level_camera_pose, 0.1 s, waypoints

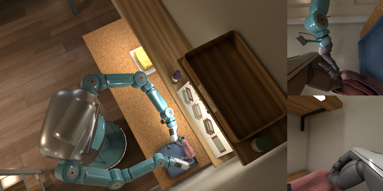R 290 1564 74, 67 67 32, 68 -39 -62, 0, tips 16 42 122, 20 56 125, 4 57 124. L 240 1566 172, 70 57 -44, 23 40 89, 0, tips 12 -40 125, 20 -50 126, 4 -51 126. Base. Camera 1698, -1 95 30, 100 1 0
R573891268567567532568461438000t500500500i500500500m500500500 L560891293570557456523540589000t500500500i500500500m500500500 B500500500

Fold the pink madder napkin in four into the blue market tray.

R571891268568566532568461438001t501507497i500492497m500498499 L559892292570557457523539589000t504480492i500513494m500508496
